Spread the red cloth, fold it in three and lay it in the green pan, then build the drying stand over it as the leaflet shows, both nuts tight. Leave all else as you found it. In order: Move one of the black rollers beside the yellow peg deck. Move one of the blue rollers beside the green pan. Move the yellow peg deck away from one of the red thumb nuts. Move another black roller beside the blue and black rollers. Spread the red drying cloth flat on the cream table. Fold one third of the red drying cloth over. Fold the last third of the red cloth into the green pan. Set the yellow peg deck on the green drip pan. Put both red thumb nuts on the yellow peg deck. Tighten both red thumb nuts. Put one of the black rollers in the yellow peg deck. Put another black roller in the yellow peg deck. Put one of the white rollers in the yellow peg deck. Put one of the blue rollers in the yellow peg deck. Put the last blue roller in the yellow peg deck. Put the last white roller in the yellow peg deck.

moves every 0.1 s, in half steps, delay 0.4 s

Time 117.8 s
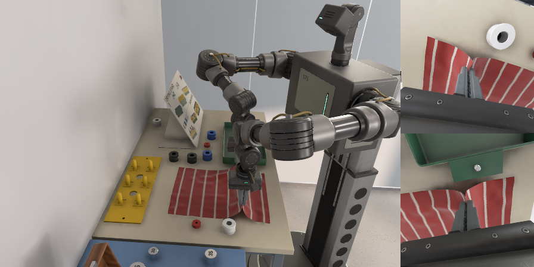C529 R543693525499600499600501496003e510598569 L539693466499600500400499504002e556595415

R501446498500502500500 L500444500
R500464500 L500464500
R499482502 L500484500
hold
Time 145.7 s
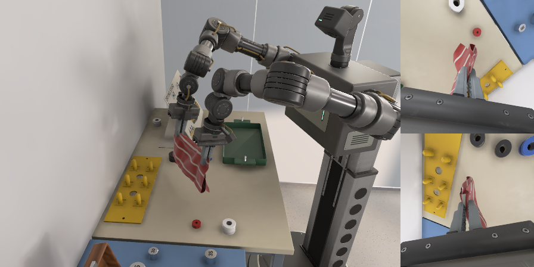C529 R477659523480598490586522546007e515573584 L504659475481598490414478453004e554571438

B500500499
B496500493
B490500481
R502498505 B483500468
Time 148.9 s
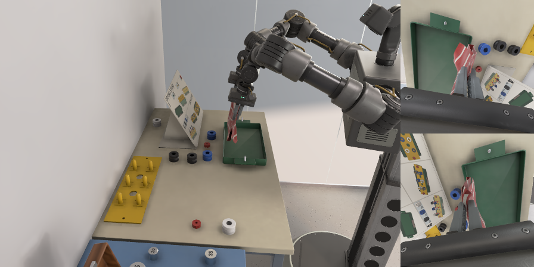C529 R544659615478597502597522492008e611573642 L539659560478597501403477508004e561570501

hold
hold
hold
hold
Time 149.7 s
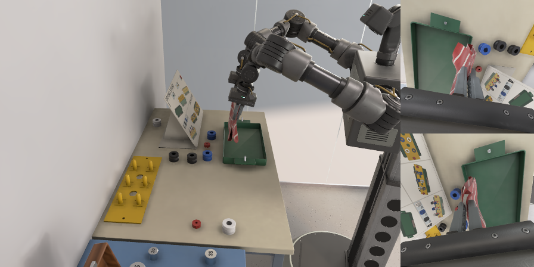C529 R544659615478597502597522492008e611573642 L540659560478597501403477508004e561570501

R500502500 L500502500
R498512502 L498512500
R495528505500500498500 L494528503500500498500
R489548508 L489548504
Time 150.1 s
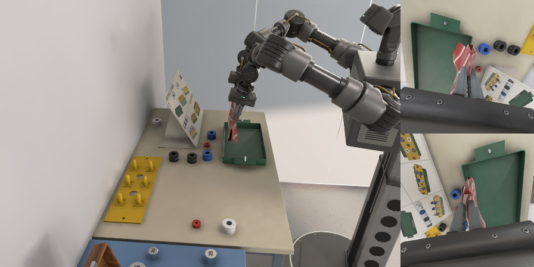C529 R544659615478597502597522492008e611573642 L539659560478597501403477508004e561570501

R481562509500500498500 L481562506502502498500
R477566508 L476566504
R476564504 L476564502
R488560500 L488560500500500500500
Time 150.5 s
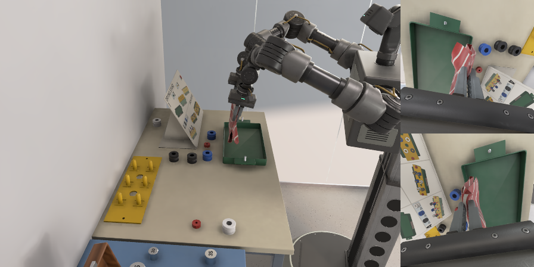C529 R543663615478598502597522492008e609577642 L539663560478598501403478508004e560575503

R506554499 L504554499
R532552498 L532552496e495528507
R554552496 L554552494e497522507
R564552495 L566552494500500502500
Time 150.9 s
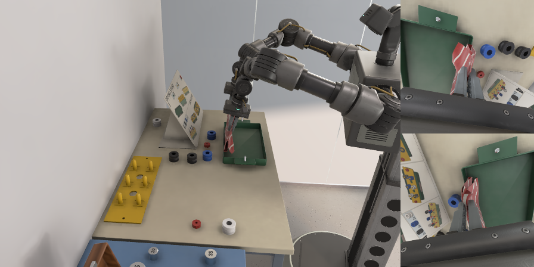C529 R539677617479598502598521492008e605587640 L534677561479598502402479508004e557585504

R564550495501502504500 L566550494501500504500
R564552495502502510500 L564550495500500510500
R560550495501500516500 L560550495501500514500
R554546494499500518500 L554546496501500518500
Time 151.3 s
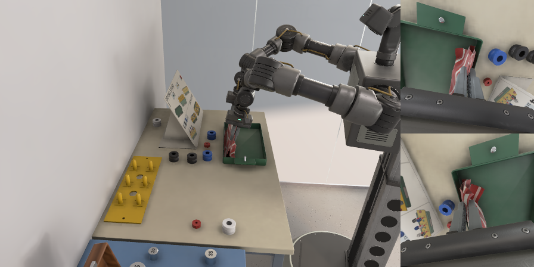C529 R546688616479598502597521492007e607592646 L541688560479598502403479508004e556591506

R546540496501500518500 L544538498501500518500
R538534497501500516500 L536534496501500516500
R528528497500500512500 L528528495500500512500
R518520497501500508500 L518522497499500508500
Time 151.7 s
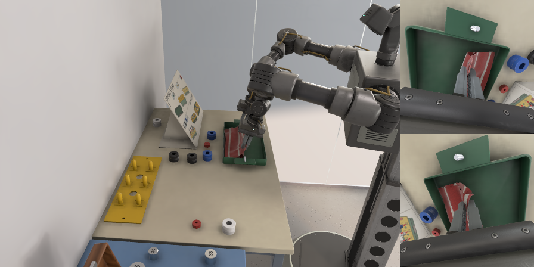C529 R559699615471596503595529492007e612599654 L554699559471596503405471508004e558598512

R510512498501500504507 L510512498501500506510
R506504499500500502500 L506502499
R506498499500500502513 L508498499500500502516
R506494499
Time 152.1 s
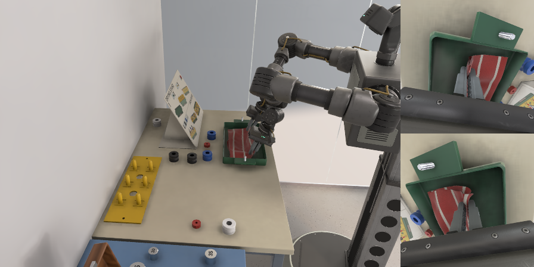C529 R566706614460592503591540492007e615605658 L562706559461592503408461507004e561603519

R506496501500500500507 L504496499500500502507
R504498499500500502500 L504496499
R502498500500500502507 L504498499500500502507
R504498499 L504498499
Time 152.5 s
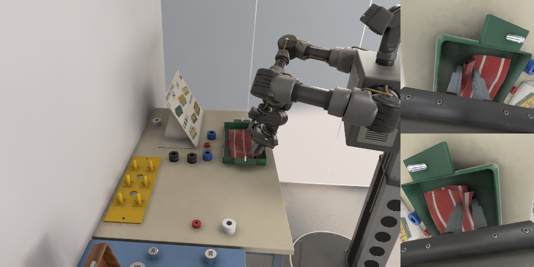C529 R568706614459591503591541492020e615605659 L563706558459591503409459507020e562604521

R506496499e500490498 L506496499
R508490499 L508490499e505488507
R510480498 L510480498e508476509
R514468499500500498500 L514468499500502498500e504468501
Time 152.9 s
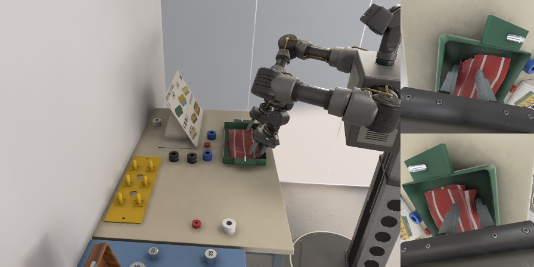C529 R568705614458591504590542492035e616605659 L564706558458591504410458507034e562603521

R516458499499500496500 L518458499499502494500
R512452498501500492500 L514452498499500492500
R508452497499500486500 L508454499498498488500
R502456498498500480500 L500458498498500480500
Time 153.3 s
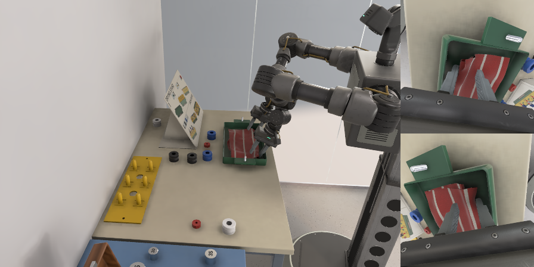C529 R571702614459591503591541492035e616601659 L566702558459591504409458507034e563599522

R494460501497500472500 L494458499497500472500
R488460500497500462500 L488460500497500462500
R486462501496500458500 L486462502496500458500
R486468501497500462500 L486468502497500462500
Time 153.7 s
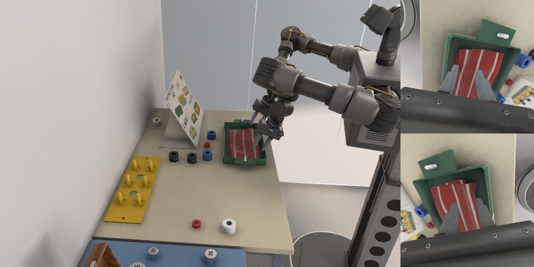C529 R572693614465594503593535492035e617592658 L568693558465594503407465507034e561591517

R490478500497500474500 L490480502499500472500
R496490501499500486500 L494490501
L500496500499500496500
hold
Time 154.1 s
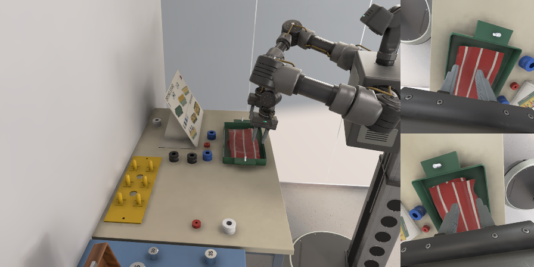C529 R570685614491600501599509491035e613585651 L566685558491600501401491508034e557588505

R502500500500500500500
R500496500500500500528 L495502495500504500528
R500480500 L477502474502530500500
R500460500 L457500451504560501500e488480445
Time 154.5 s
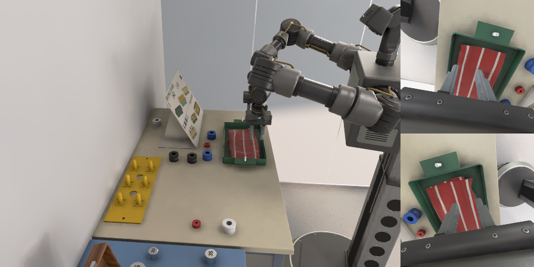C529 R569683614500600500600500492035e611584649 L565683558500600500400500508034e556588503

R500452498 L441498431507582503500
R499454496 L435498420507592503500
R500472498 L434500418507596503500
L431498421507598505500e495482414
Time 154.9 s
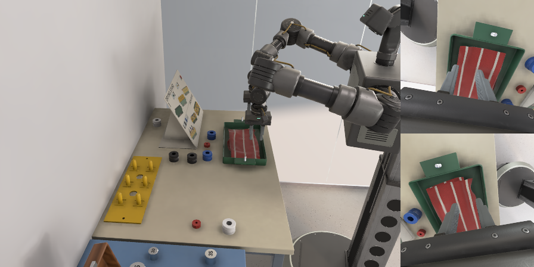C529 R569679615500600500600500492053e612582649 L560683553500600501404500529048e554587497

L431498421505598507500e500480419
L433498423506596509500e500496419
L433500421508598511500e499514415
L432500419508598511500e501522414
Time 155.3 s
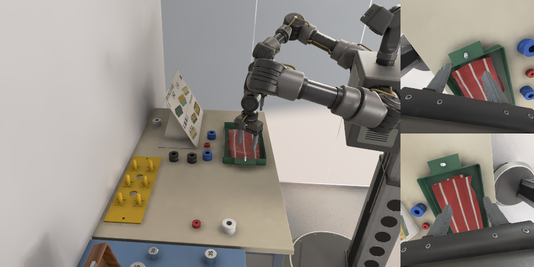C529 R569673614500600500600500492063e614578649 L548683538500600506437496578062e552583478

L430500419506598513500e504524420
L431498421506596513500e506522432
L431498421505596515500e509522435
L433498423505596517500e508522446
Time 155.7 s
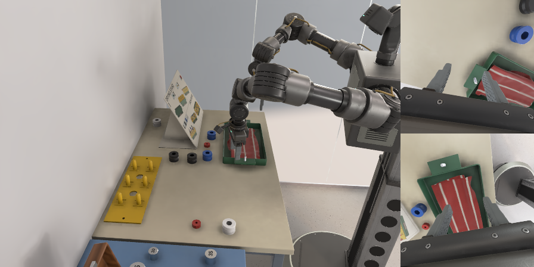C529 R569673614500600500600500492063e614578649 L532683520500599512512489599062e552584461

L433500423505596517500e508520454
L433500423505594517500e507518462
L440500429505584517500e505518473
L451498444505570515500e503514483
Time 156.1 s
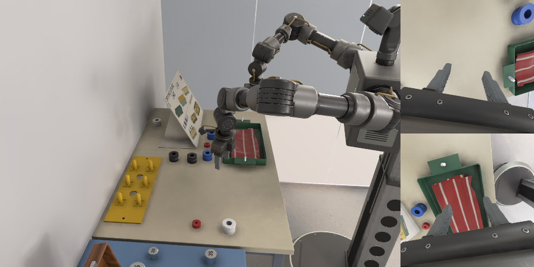C529 R569673614500600500600500492063e614578649 L519683505499599515567489574062e554589447

L472498467502542510500
hold
hold
L500498502500500500500
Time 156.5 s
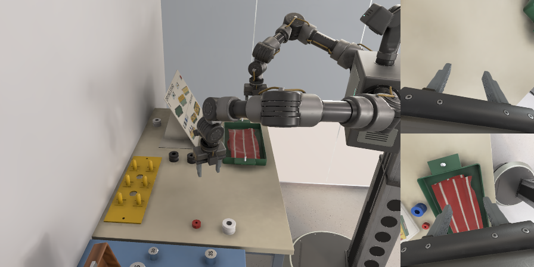C529 R569673614500600500600500492063e614578649 L505682488499598521599498513062e555592441

hold
hold
hold
B502500505
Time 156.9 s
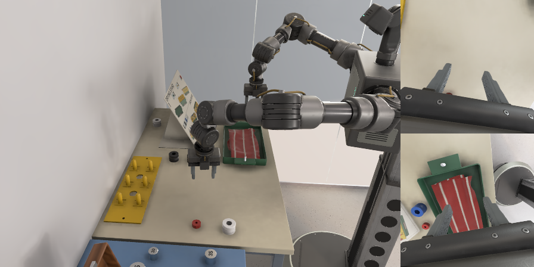C529 R569673614500600500600500492063e614578649 L504682487499598521600500506062e555593441

B505500513
B509500524
L497504496 B513500533
B517501542
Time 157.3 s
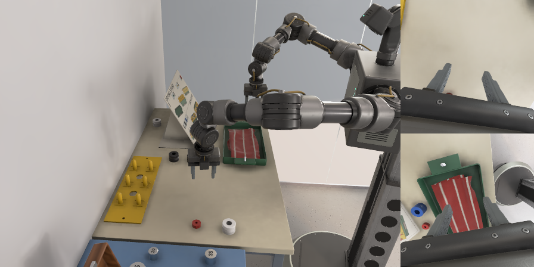C529 R569673614500600500600500492063e613578648 L504682486499598521600500506062e555593441

R498500496 L500502496 B520501551
R498500496 B523501558
B526502565
L500500498 B529502572
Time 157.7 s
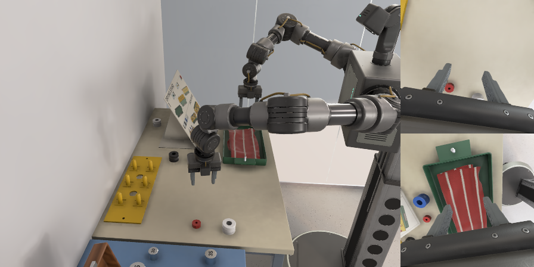C529 R557673605500600500600500501063e598578643 L503682472497598521599500515062e558593431

B530502574
R498500498500498500500 B533502579
L502500498 B534503583
R500500498 B534503584
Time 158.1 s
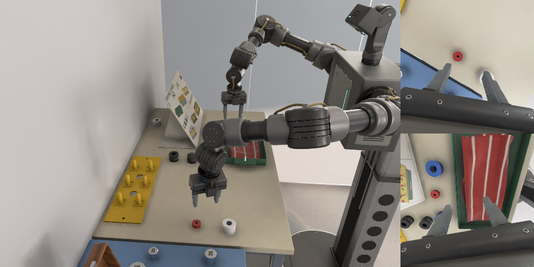C529 R531673580500600500598500522063e568578628 L507682439493598520594500535062e568593413

B534503585
B533503582
B533503580
B532503577
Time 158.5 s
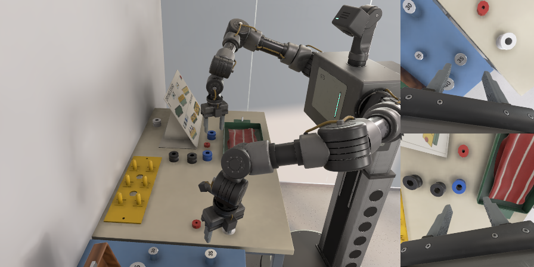C529 R511673550500600500590500543063e533578601 L518682406489598517584500555062e586593392

B530502573
L500500500 B527502567
B525502561
B523502556
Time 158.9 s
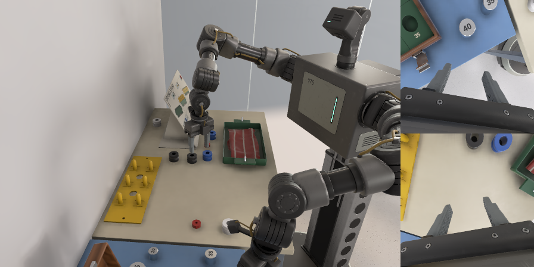C529 R498673511500600500578500563063e506578567 L539682374485598514568500573062e607593376

L500498503 B519501547
R500498503 B516501538
R500498506 L499498504 B512501530
B509501522
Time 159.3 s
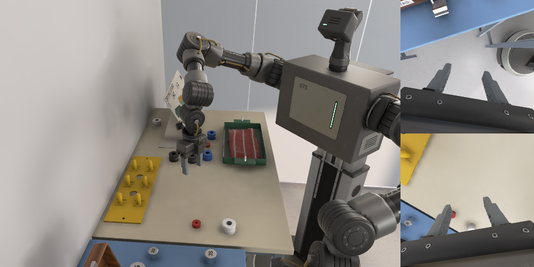C529 R493673477500600500563500578063e492578536 L561682351482598511552500585062e626593368

R500500503500502500500 L499498501 B504501512
R498500504 L497498503 B502501502
B500501492
B500501484
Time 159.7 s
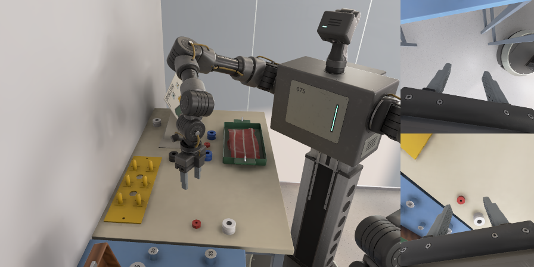C529 R493673464500600500557500582063e486578520 L570683344481598510546500589062e636593365

R500500503 B499501475
L499498501 B500501465
L497498503 B500501457
R497500503 B500501449
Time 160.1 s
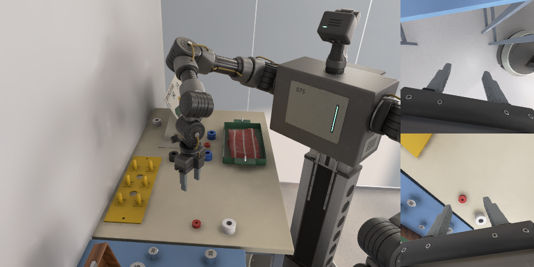C529 R492673467500600500559500581063e486578522 L567682345481598510547500588062e633593364

B500501443
L499500501 B500501436
L499500502 B500501430
R500500503 L499498502500502500500 B500501426
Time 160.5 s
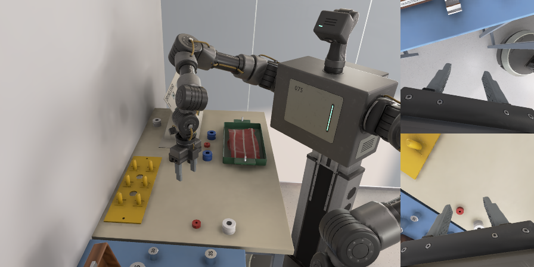C529 R487673483500600500568500573063e488578539 L546682353483598512557500582062e614593365

B501501422
B501501418
L499500502 B501501416
B500501416
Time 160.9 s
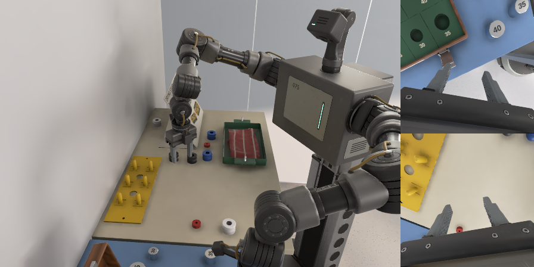C529 R483673511500600500581500558063e495578566 L515682372486598516573500569062e584593370

R502498501 B500501414
B501501417
B501501418
B501501421
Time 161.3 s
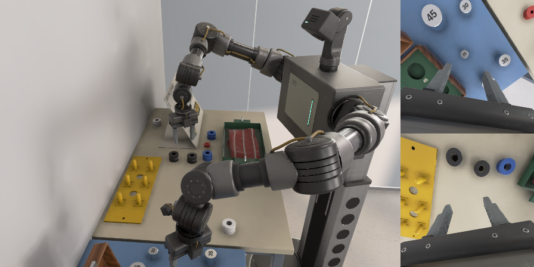C529 R486673546500600500593500536063e511578596 L483683403490598519588500548062e549593385

B501501424
B501501430
B501501435
R502498498 L502498498 B501501442
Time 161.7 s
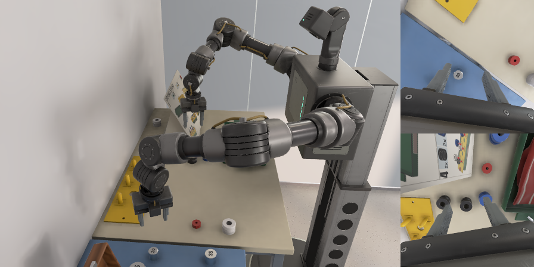C529 R497673578500600500599500513063e533578621 L460683440495598520597500526062e519593406

B501501448
L501500496 B501501455
R500500498 B501501464
B501501473
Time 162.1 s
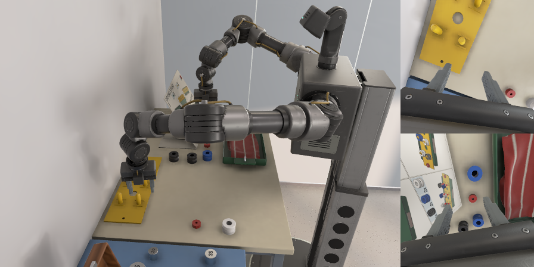C529 R511673602500600500600500494063e555578637 L448682474499598521600500507062e500593429

R499500496 B501501481
L499500498 B500501490
R497498497 L499500496500498500500
L501500496
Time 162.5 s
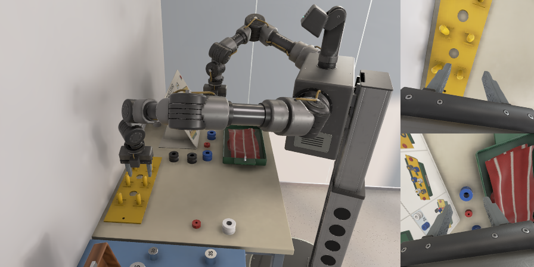C529 R521673614500600500598500482063e569578644 L444682493501598521600500496062e491593443

hold
hold
hold
hold
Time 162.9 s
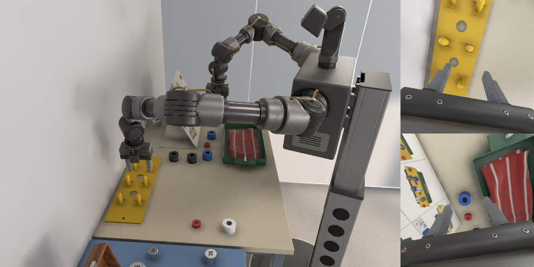C529 R523673615500600500598500481063e571578644 L444682496501598521600500495062e490593445

hold
R502500499
hold
hold
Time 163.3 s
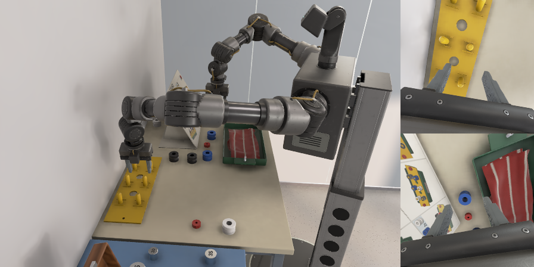C529 R522673615500600500598500481063e570578644 L444682496501598521600500495062e490593445

R530494518500506500486 L482500518500502500540 B500500500
R562488540500512500500 L464498534500502500540
R589482559500516500500 L461496543500504500540
R606482569500520500500 L466496541498504501533
R613478571500520500500 L480498525
R609478566499520498500e616492561 L492500507501500502500
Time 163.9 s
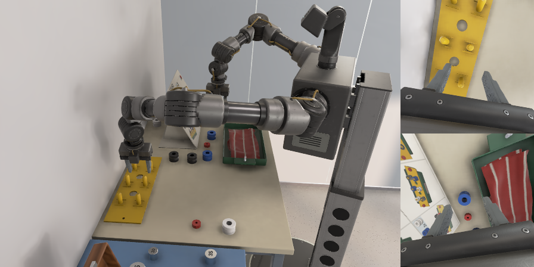C529 R528672619500600501597500477060e576577649 L440682499502598521600500494073e488593451

R594480556499518498500e603494545
R573486541499514498500e582498532
R541492525
hold
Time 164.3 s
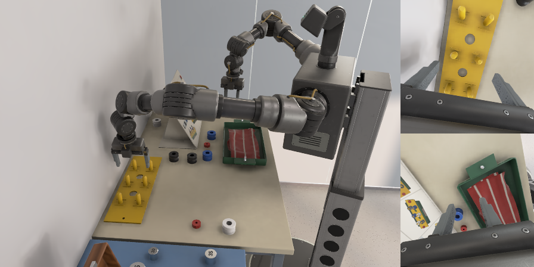C529 R548668632499600500594501465049e598575664 L435682505502598520600499492106e487595460

hold
hold
hold
hold
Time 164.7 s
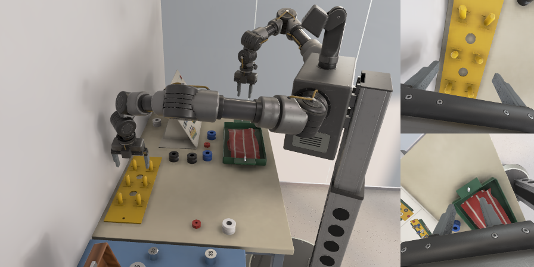C529 R560665639500600500591500458049e610575668 L435682504501598521600500492106e487595460

hold
R502500501 L500498500
L500498500
R500498500
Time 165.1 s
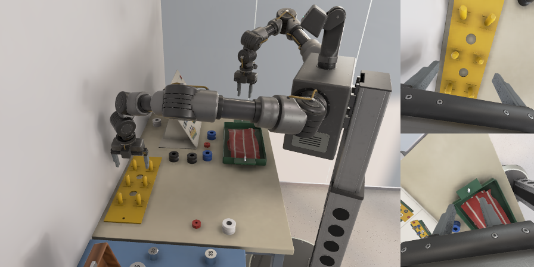C529 R560665639500600500591500458049e609575668 L435682504502598521600500492106e487595460

hold
hold
L502526506
L501554512
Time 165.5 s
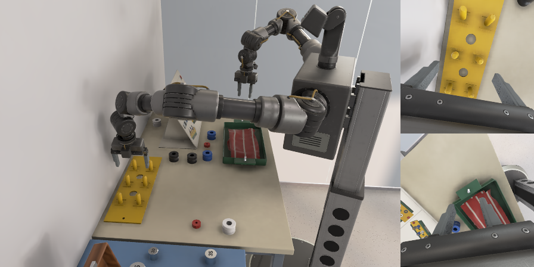C529 R560666639500600500591500458049e610575668 L435682504502598521600500492106e487594460

L500572515
L498570515
L500564513
L501552512
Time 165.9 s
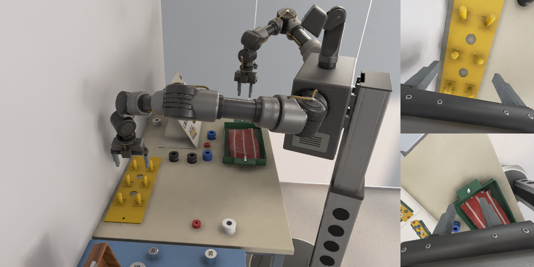C529 R560665639500600500591500458049e610575668 L435687505502598521600500492106e487598461

L503546510
L500542508
L502528506
hold
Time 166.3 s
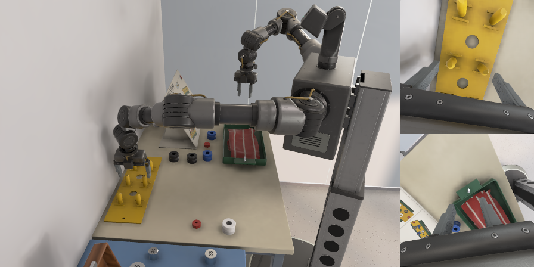C529 R560665639500600500591500458049e610575668 L435699508502598521600500492106e486607465

hold
L499498498500500500460
L500498500500500500460
L500500500500500500460
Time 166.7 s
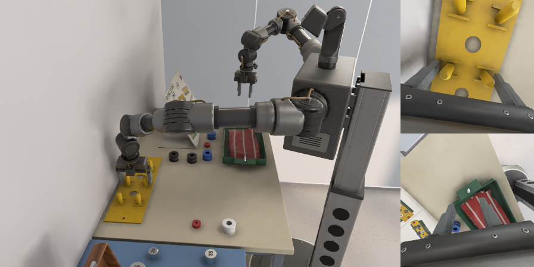C529 R560665639500600500591500458049e610575668 L435707509502598521600500492106e486611467

L500500500500500500460
L499494498500500500490
L498472494500500500490
L499442488500500500490
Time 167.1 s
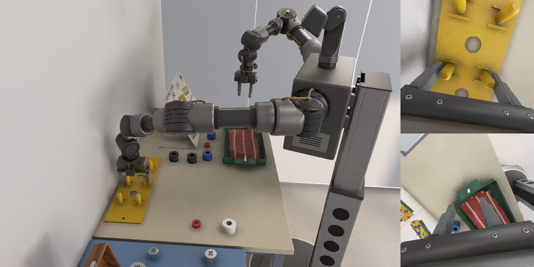C529 R560665639500600500591500458049e610575668 L435706509502598521600500492090e486611467

L499418484
L501406481
L501410483
L500422485
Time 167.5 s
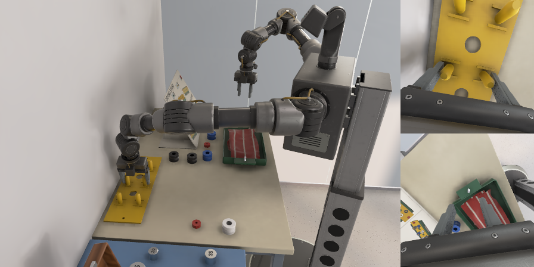C529 R560666639500600500591500458049e610575668 L435703508502598520600500492090e486607465

L500454492
L499482498
hold
hold
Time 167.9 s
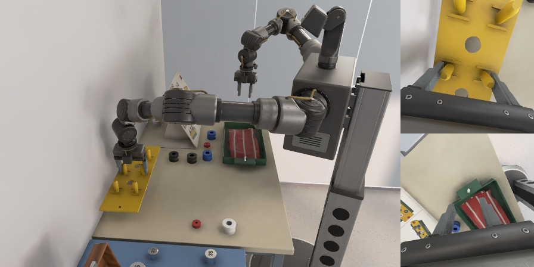C529 R560665639500600500591500458049e610575668 L435686505501598521600500492090e487596460

L533498507
L565496514
L582494517
L587494518
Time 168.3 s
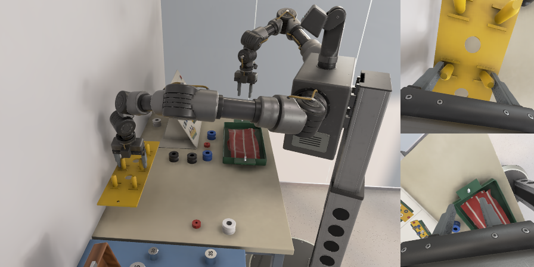C529 R560665639500600500591500458049e610575668 L435682504502598521600500492090e487594460

L589496519
L588496524
L585496527501512502500
L586498531501524504500
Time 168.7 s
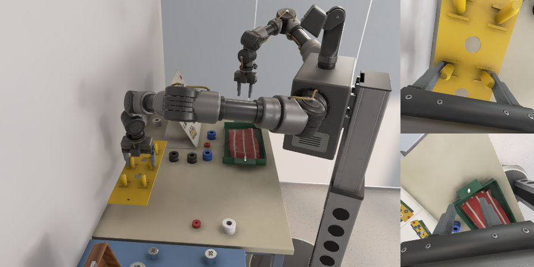C529 R560665639500600500591500458049e610575668 L450682507501598520600501493090e489593450

L582498538502548508500e500486515
L574496547501564512500
L572496554501564512500
L569498557501548510500
